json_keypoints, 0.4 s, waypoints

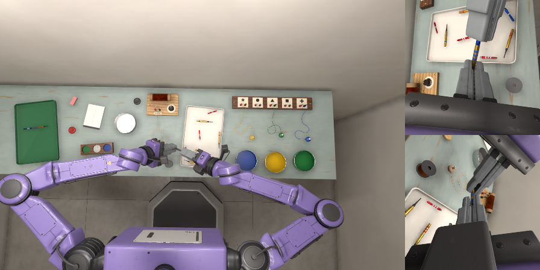R 400 -30 141, 37 78 -51, 42 35 84, 4. L 420 23 117, 27 -60 -75, -89 14 -43, 6. Base. Camera 341 -89 1169, 13 -1 -99, 2 -100 1
{"right": {"points": [355.6, -123.1, 201.8, 395.3, -34.1, 130.7, 405.5, -25.6, 151.2]}, "left": {"points": [388.0, 95.0, 207.7, 408.7, 24.6, 111.8, 431.5, 20.9, 122.9]}, "base": [0.0, 0.0, 0.000]}

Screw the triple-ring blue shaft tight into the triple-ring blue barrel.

{"right": {"points": [356.0, -123.1, 202.0, 391.3, -27.9, 137.2, 409.8, -32.1, 144.4]}, "left": {"points": [387.8, 94.8, 207.6, 411.1, 24.1, 113.0, 428.9, 21.2, 121.7]}}
